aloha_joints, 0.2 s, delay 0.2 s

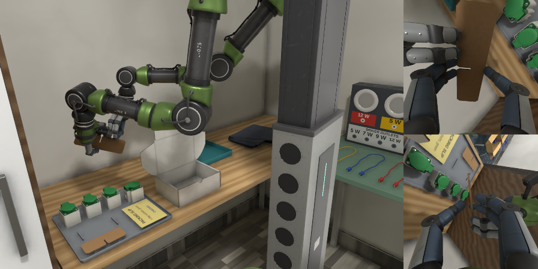R joints -41 35 58 3 -81 -82, 501 278 266, -27 66 -70, -49 53 69, 17, tips 0 -18 145, 12 16 147, -12 16 147. L joints 29 2 102 9 -92 -86, 525 328 258, 51 -57 -64, -23 63 -74, 47, tips 0 32 145, 12 -32 147, -12 -32 147. Torso joints 821. Base. Camera -439 856 653, 62 -70 -35, -76 -65 -3
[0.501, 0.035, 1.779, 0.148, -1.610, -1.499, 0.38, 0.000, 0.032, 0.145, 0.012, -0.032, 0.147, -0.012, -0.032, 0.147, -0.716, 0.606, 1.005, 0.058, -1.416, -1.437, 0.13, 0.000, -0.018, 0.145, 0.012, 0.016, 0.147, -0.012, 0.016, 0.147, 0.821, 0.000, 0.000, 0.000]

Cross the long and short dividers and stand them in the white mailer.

[0.501, 0.035, 1.779, 0.149, -1.611, -1.499, 0.26, 0.000, 0.025, 0.143, 0.012, -0.024, 0.146, -0.012, -0.024, 0.146, -0.731, 0.627, 0.938, 0.054, -1.366, -1.423, 0.05, 0.000, -0.012, 0.145, 0.012, 0.010, 0.147, -0.012, 0.010, 0.147, 0.821, 0.000, 0.000, 0.000]
